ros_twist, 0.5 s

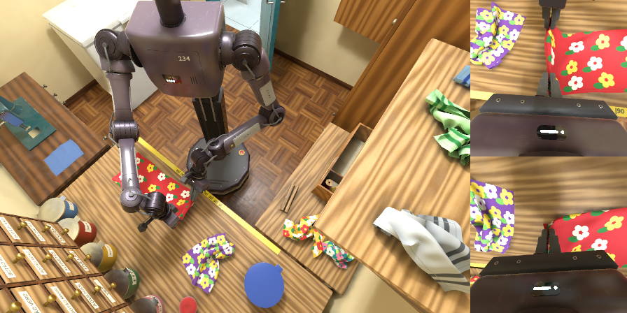R 589 -41 918, 18 8 -98, -52 -84 -16, 3. L 475 22 919, 59 -21 -78, -52 -84 -16, 3. Base. Camera 691 266 1879, -41 -7 -91, -9 99 -4

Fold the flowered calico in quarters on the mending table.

right_twist: {linear: {x: -0.004, y: -0.006, z: 0.012}, angular: {x: 0.03, y: -0.02, z: 0.00}}
right_gripper: {position: 0.005}
left_twist: {linear: {x: -0.003, y: -0.007, z: 0.012}, angular: {x: 0.03, y: -0.02, z: 0.00}}
left_gripper: {position: 0.002}
cmd_vel: {linear: {x: 0.000, y: 0.000}, angular: {z: 0.000}}
